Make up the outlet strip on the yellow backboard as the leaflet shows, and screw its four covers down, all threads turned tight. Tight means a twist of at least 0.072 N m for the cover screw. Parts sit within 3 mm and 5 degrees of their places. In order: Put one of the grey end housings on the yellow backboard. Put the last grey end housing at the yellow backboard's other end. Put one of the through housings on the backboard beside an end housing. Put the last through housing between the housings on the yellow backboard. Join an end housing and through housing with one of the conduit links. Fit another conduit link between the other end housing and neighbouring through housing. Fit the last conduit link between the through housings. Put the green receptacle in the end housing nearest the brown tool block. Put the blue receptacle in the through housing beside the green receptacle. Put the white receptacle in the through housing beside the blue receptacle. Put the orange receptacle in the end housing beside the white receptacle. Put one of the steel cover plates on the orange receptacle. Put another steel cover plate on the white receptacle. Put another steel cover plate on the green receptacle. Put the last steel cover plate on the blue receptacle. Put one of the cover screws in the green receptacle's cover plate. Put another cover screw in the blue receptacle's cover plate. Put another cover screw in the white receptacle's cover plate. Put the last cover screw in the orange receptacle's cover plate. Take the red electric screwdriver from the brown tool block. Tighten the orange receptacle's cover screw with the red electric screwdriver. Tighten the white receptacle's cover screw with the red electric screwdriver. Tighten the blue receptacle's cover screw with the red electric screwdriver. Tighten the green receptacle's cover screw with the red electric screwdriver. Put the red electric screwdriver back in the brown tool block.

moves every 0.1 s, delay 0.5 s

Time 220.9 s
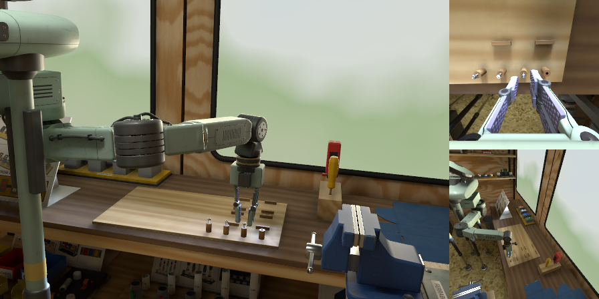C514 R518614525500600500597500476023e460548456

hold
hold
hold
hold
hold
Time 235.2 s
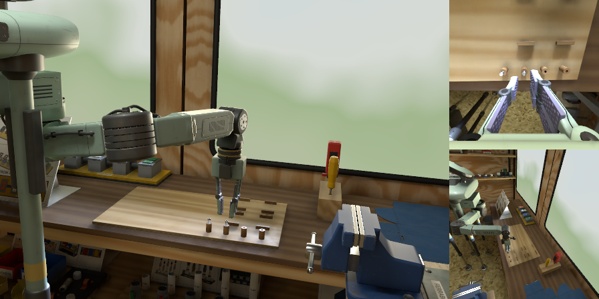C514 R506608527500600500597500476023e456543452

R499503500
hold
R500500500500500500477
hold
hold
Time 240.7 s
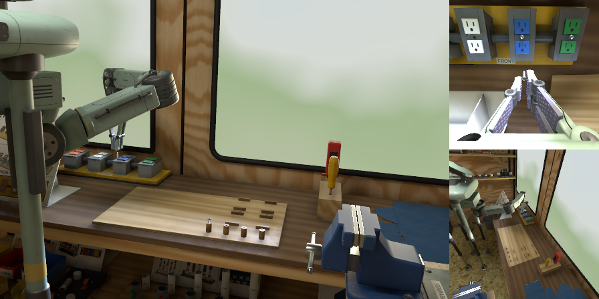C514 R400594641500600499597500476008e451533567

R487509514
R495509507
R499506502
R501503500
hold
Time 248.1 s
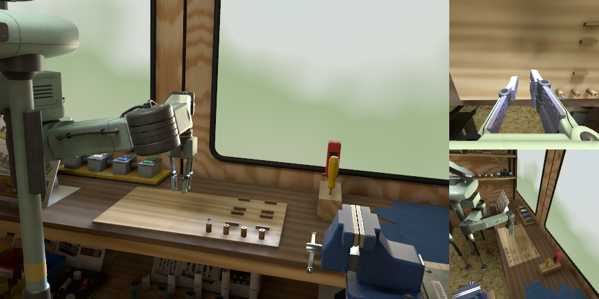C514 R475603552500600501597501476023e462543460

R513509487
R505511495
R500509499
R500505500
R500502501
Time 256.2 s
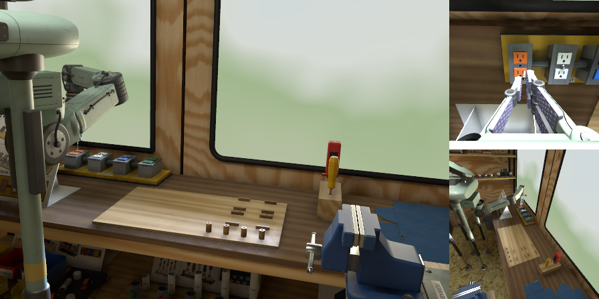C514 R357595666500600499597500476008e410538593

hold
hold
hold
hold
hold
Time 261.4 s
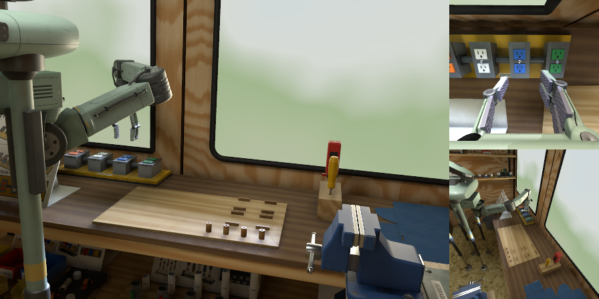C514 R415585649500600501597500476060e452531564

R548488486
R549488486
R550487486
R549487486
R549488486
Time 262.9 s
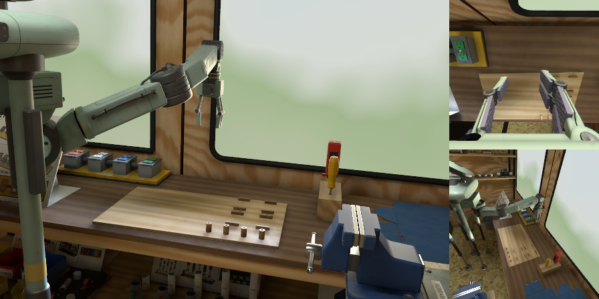C514 R494565624499600500597501476060e464528542

hold
R500500500
hold
hold
B500498500
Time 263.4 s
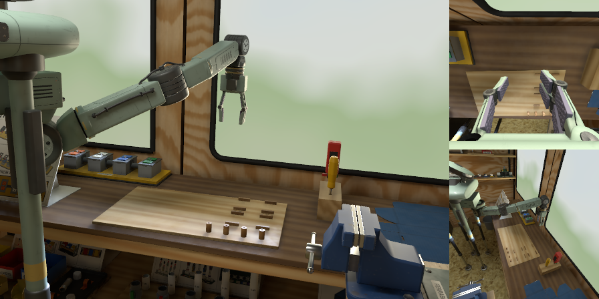C514 R510561619499600500597501476060e462528548

B502494500
B504488500
B506483500
B507479500
B508475501
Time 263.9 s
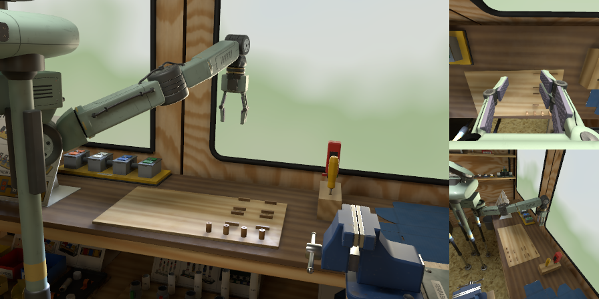C514 R510561619500600500597500476060e462528547

B509471501
B510467500
B511465500
B512462501
B513460501
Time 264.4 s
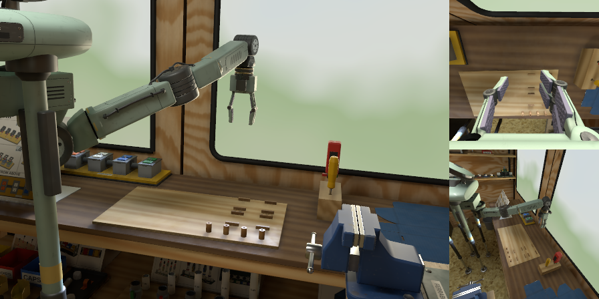C514 R520561616500600500597500476060e472528545

B513458500
B514457500
B514457501
B514457501
B513458500
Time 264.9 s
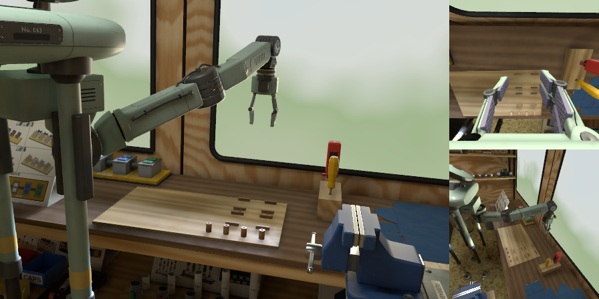C514 R540561612500600500597500477060e492528541

B513459500
B513461501
B512464501
B511467500
B510468500
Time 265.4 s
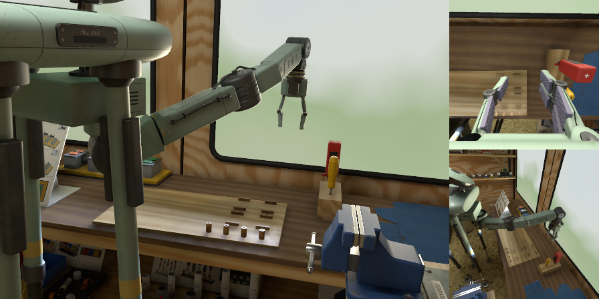C514 R563561606500600500597500477060e516528535

B509472500
B507477500
B506481500
B504486501
B503490501
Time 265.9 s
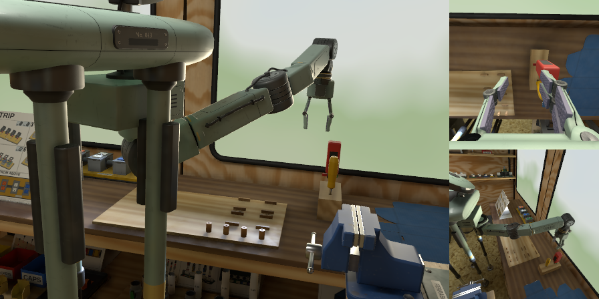C514 R583561602500600500597500477060e536528531

hold
hold
hold
hold
hold
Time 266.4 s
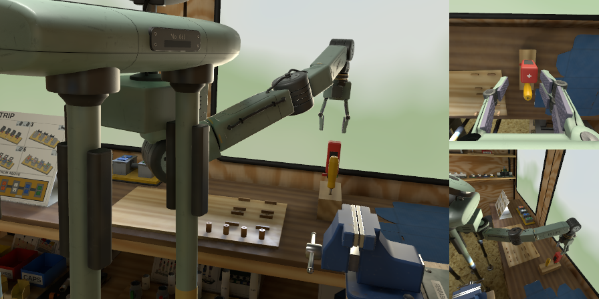C514 R593561600500600500597500477060e545528528

hold
hold
R504503497
R507506495
R506509496
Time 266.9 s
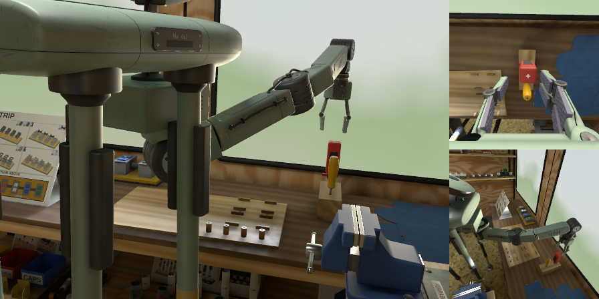C514 R593561600500600500597500477060e545528528

R502511498
R500509500
R500504500
R501501500
R501501500
R500501500
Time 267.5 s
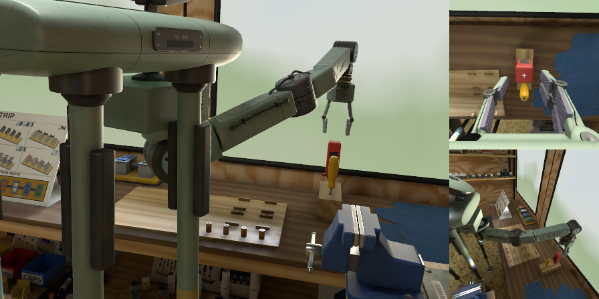C514 R595563598500600500597500477060e547529526

hold
hold
R500505500500501500500
R499511500500502500500
R499519500
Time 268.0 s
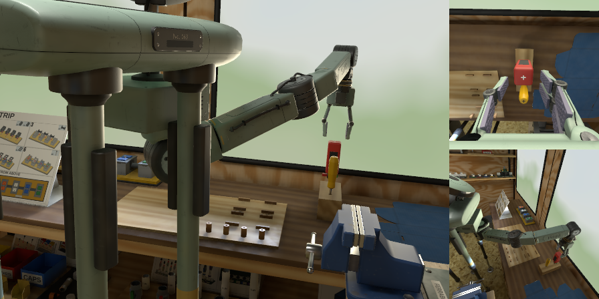C514 R595566598500600500597500477060e548530526

R500524500
R500525500
R500523500
R500518500
R500511500
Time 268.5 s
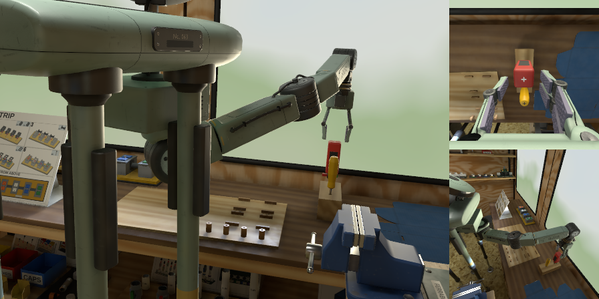C514 R595570598500600500597500475060e549532523

R500505500
hold
hold
R500500500500500500470
hold
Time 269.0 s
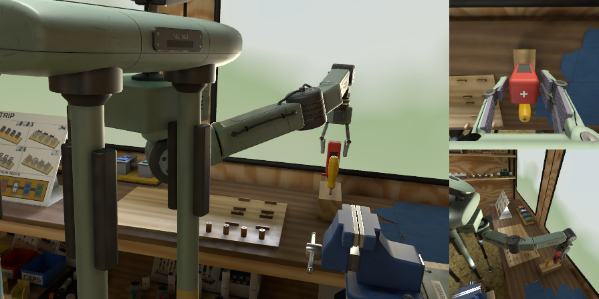C514 R595581598500600500597500475060e552536520

hold
hold
hold
hold
hold
hold
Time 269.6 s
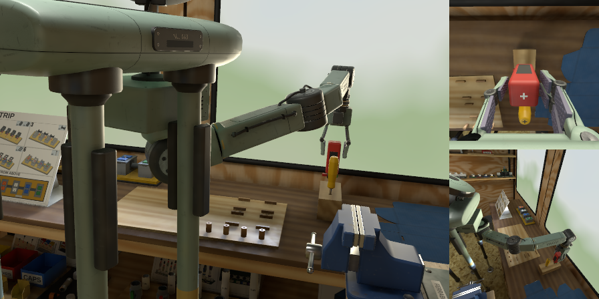C514 R595581598500600500597500475052e553537520

R500498500
R500493500
R500485500
R500476500
R500469500
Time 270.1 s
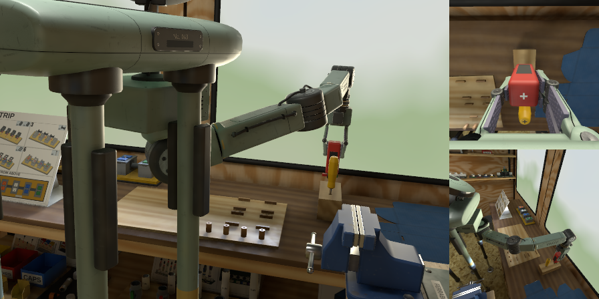C514 R595581598500600500597500475041e553537520

R499468500
R499470500
R500477500
R500485500
R500493500
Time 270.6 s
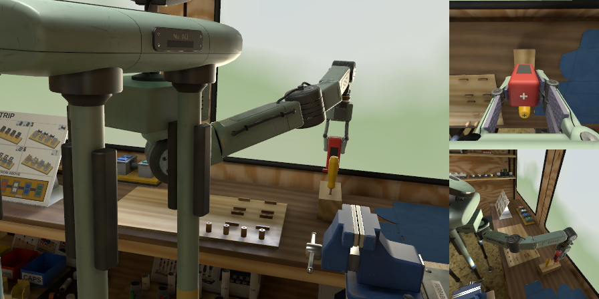C514 R595574598500600500597500475041e550533523

R500498500
hold
hold
R493498502
R485498504
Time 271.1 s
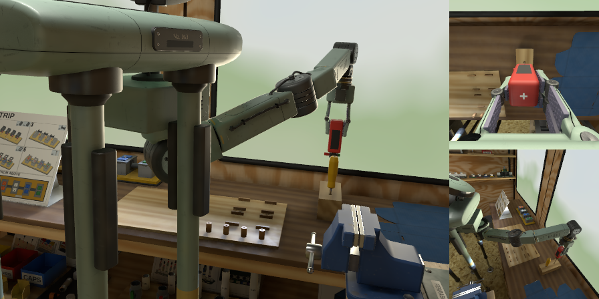C514 R595562598500600500597500475041e546529527

R472497508
R461496512
R455495514
R454496514
R453496514500500501500
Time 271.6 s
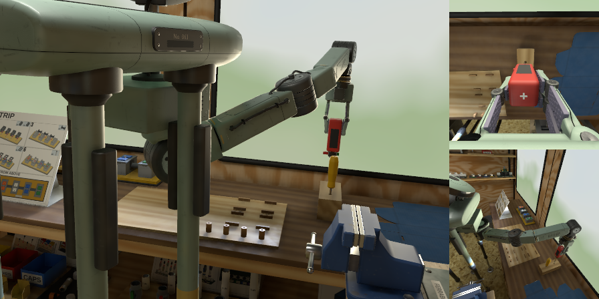C514 R592562599500600500597500475041e547528526

R453496515
R453496515
R452496515
R453496514
R454496514
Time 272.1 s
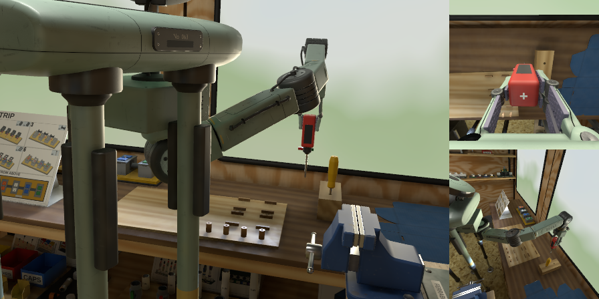C514 R569561607500600500597500475041e547525523

R453496515500499501500
R455496514
R458496513
R466497511
R477498507
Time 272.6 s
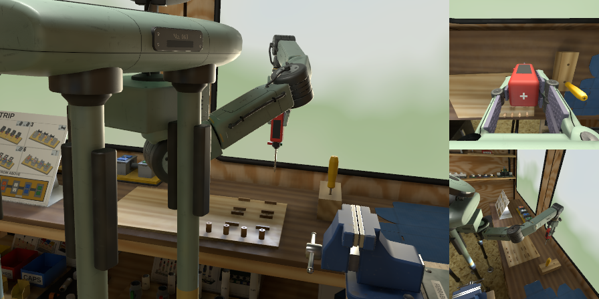C514 R543559616500600500597500475041e542522529

R485498504
R493498502
hold
hold
hold
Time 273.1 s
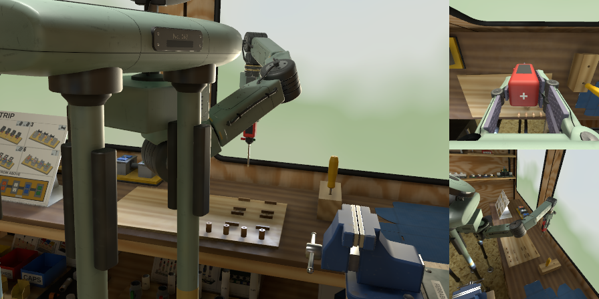C514 R523558622500600500597500476041e537521536

B500501500
B499504500
B497509500
B495514500
B494518500
B493522499
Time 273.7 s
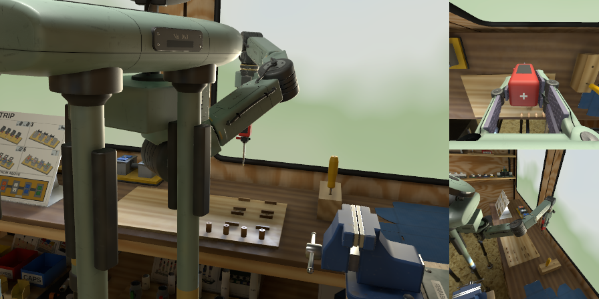C514 R521558623499600500597501476041e536521537

B492525499
B491529499
B490533500
B489535500
B488537499
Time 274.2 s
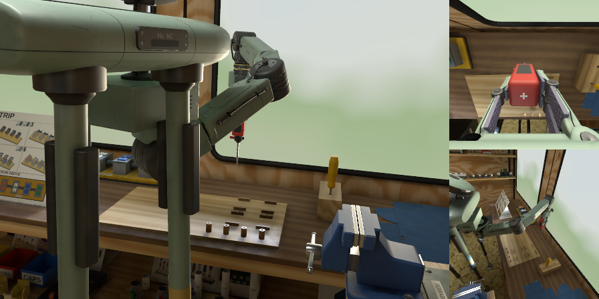C514 R513558625499600500597501476041e528521539

B487539499
B486542499
B486543500
B486543499
B486544499
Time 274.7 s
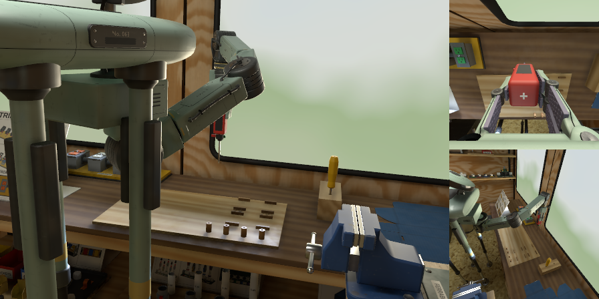C514 R495558629499600500597501476041e510521543

B487543499
B487543499
B487541499
B487541500
B487539500
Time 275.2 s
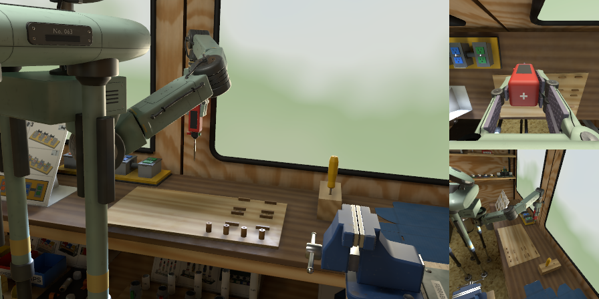C514 R472558634499600500597501475041e486521548

B489535499
B490532499
B491529499
B492525500
B493522500
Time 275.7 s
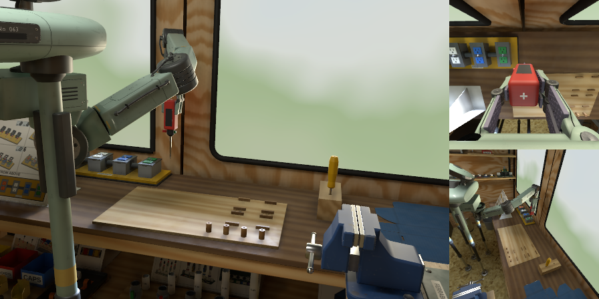C514 R452558639499600500597501475041e468521553

B494517500
B496513500
B497509500
hold
hold
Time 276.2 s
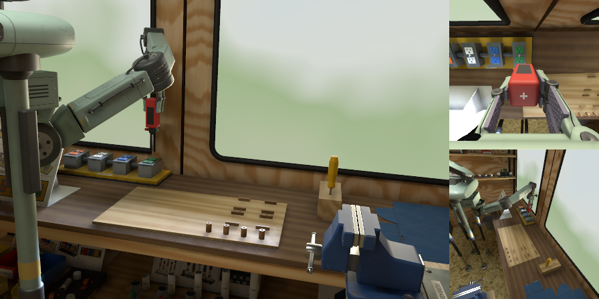C514 R435558643499600500597501475041e448521557

hold
hold
hold
R492499502
R482499505
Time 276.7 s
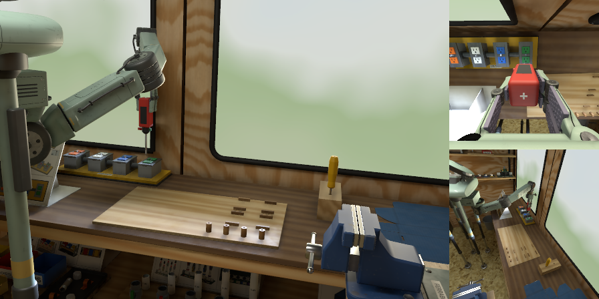C514 R431558644499600500597501475041e444521558

R467499510
R456499513
R451499515
R449498515
R448498515
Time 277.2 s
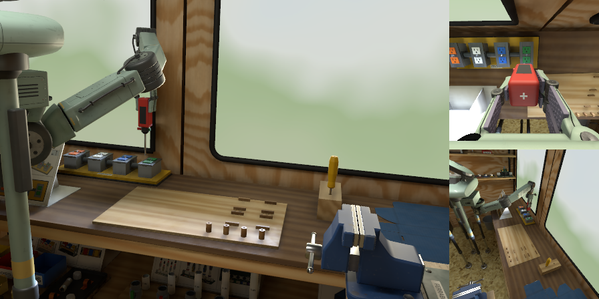C514 R427558645499600500597501475041e443520560

R449499515501499500500
R448499516
R448499516
R449499515
R450499515
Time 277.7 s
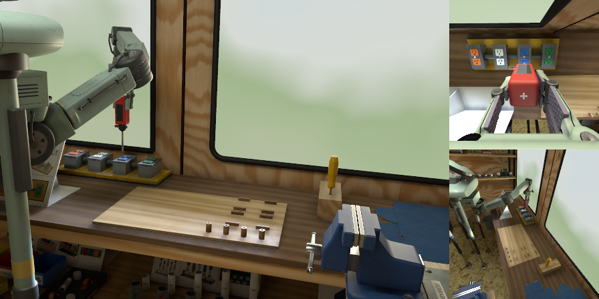C514 R401558654499600500597500475041e431520572

R451499515
R454499514
R463501511
R475503507
R488505504
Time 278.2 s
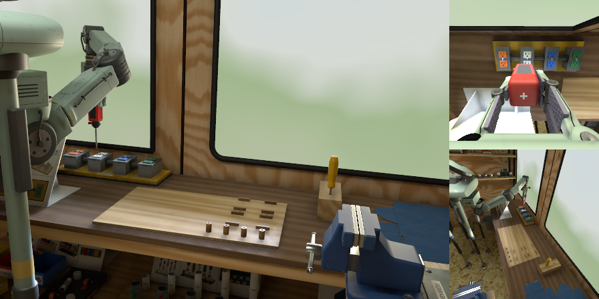C514 R373558664499600500597501476041e411521585

R497505501500499500500
R500504500
hold
hold
hold
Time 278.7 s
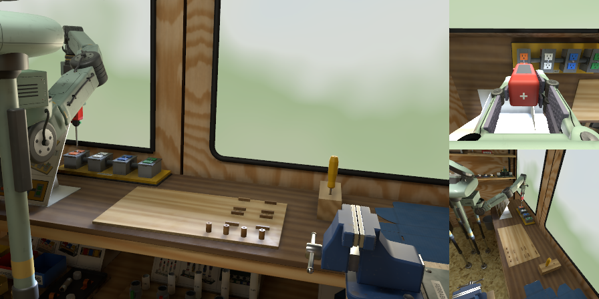C514 R357560669500600500597500476041e395524591

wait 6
R500501498
R500502497501500500500
R501502498
R501502498
R500503499500500501500
R500503499
